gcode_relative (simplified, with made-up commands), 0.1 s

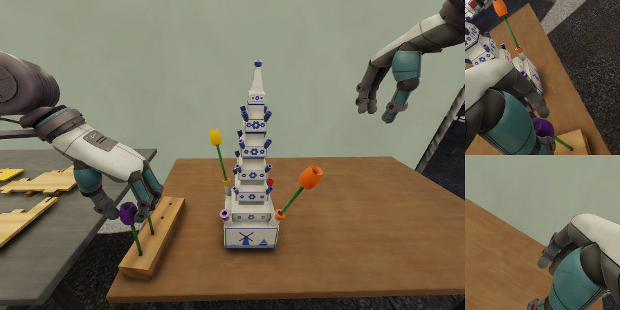R 727 -233 1143, 1 0 -100, 98 17 1, 49, tips 21 23 153, 29 93 154, 6 93 154. L 491 263 982, -1 6 -100, -26 96 6, 29, tips 21 -34 153, 30 -84 154, 5 -83 155. Head 10 28. Camera 271 16 1243, 87 15 -47, 17 -98 0

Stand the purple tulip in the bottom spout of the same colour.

T1 G91 G1 X0.0 Y0.0 Z0.0 A0.0 B0.0 C0.0 S49.6
T2 G91 G1 X0.3 Y0.2 Z0.2 A0.0 B0.0 C0.0 S23.3
T2 M100 (thumb) 0.0 4.1 0.1
T2 M100 (index) 0.0 -3.6 0.1
T2 M100 (middle) 0.0 2.4 0.1
